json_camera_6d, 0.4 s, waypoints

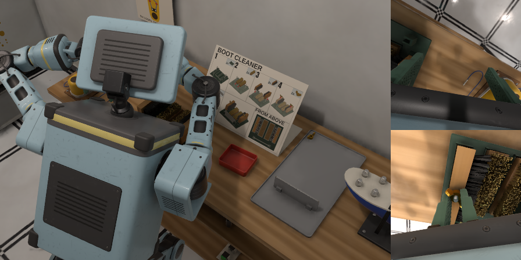R -180 -144 1640, 2 68 73, 96 18 -20, 17. L -379 -140 1546, 3 70 72, -90 -29 31, 110. Base. Camera 1955, -3 -69 -72
{"right": {"position": [-0.180, -0.144, 1.640], "rotation": [0.266, -0.707, 0.656, 0.964, 0.181, -0.195], "gripper": 0.017}, "left": {"position": [-0.379, -0.140, 1.546], "rotation": [-0.425, 0.658, -0.622, -0.905, -0.290, 0.312], "gripper": 0.110}, "base": [0.000, 0.000, 0.000]}

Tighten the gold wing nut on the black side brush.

{"right": {"position": [-0.181, -0.144, 1.640], "rotation": [0.266, -0.707, 0.656, 0.964, 0.181, -0.195], "gripper": 0.036}, "left": {"position": [-0.379, -0.140, 1.546], "rotation": [-0.425, 0.658, -0.622, -0.905, -0.290, 0.312], "gripper": 0.110}, "base": [0.000, 0.000, 0.000]}
